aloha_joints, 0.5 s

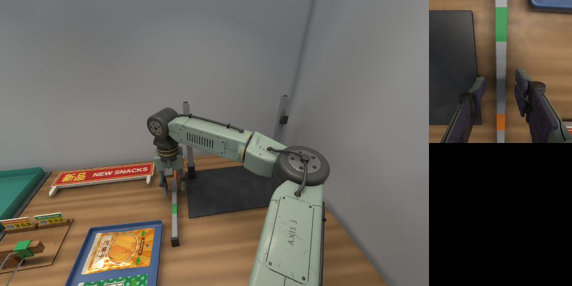R joints 24 98 -86 96 99 -93 54, 706 224 849, 0 0 -100, -32 95 0, 45. Torso joints 599. Base. Head 9 33. Camera 244 13 1348, 83 12 -55, 15 -99 0
[0.411, 1.717, -1.506, 1.675, 1.723, -1.616, 0.949, 0.37, 0.599, 0.000, 0.000, 0.000, 0.150, 0.581]

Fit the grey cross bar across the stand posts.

[0.413, 1.690, -1.543, 1.688, 1.692, -1.580, 0.953, 0.37, 0.599, 0.000, 0.000, 0.000, 0.152, 0.580]
